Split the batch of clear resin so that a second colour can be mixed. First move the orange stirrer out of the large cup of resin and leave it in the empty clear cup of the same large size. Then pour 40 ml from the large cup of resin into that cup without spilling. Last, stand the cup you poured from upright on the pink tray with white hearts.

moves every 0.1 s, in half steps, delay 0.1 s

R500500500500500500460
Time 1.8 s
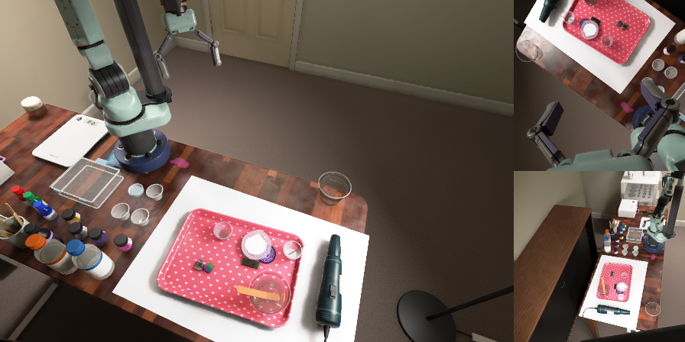C552 R467572368517592464412498452092e397528415

R501502496501502498460
R502508491501506498460
R505516481505512496460
R509528466509522495470
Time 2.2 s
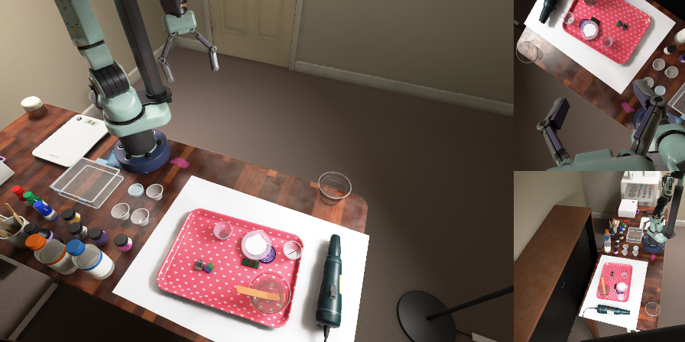C552 R467574367517592465411499455052e398528414

R512538451513530493500
R514548440516538489500
R514552433517542488500
R517556429518544486500
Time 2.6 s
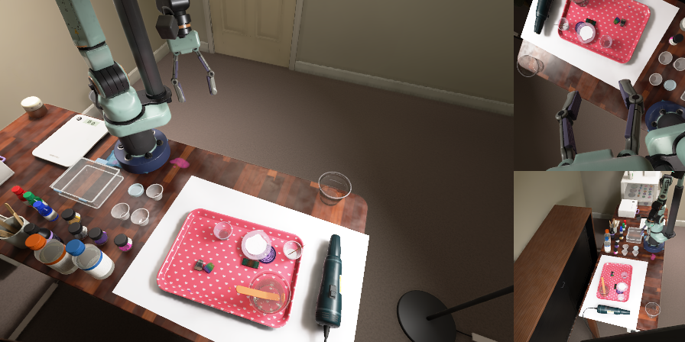C552 R469580359516594469404506471050e403527408

R518556428518546486500
R518556428518546486500
R516558427520546487500
R515558428520546487500
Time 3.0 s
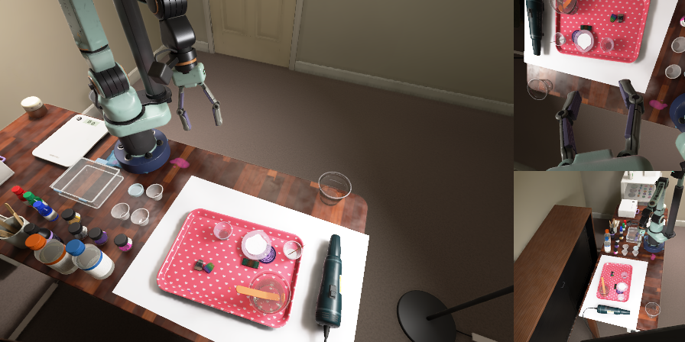C552 R472589347515596475401515497050e410528398

R516558427520546487500
R515558428518546486500
R518556428518546486500
R518556428518546486500
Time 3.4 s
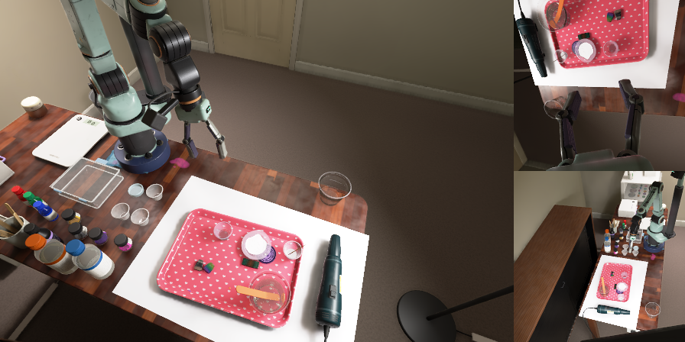C552 R475600334517597482406522527050e417530387

R516556427518546486500
R516558427520546487500
R516558427520546487500
R518558428520546487500
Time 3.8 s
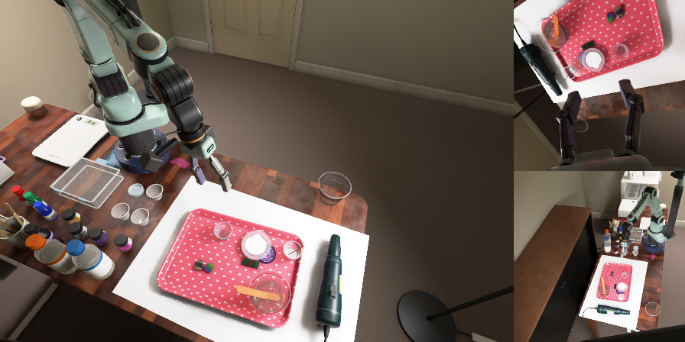C552 R477609322520597488418523552050e422535375

R518556428518546486500
R517556429518546486500
R516556427518546486500
R516558427518546486500
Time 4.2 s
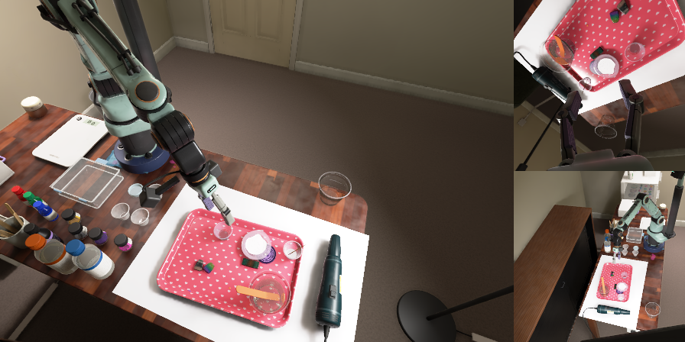C552 R480616312524597492433522571050e425543363

R518558428518546486500
R518558428518546486500
R517556429520544487500
R517554429519544489500
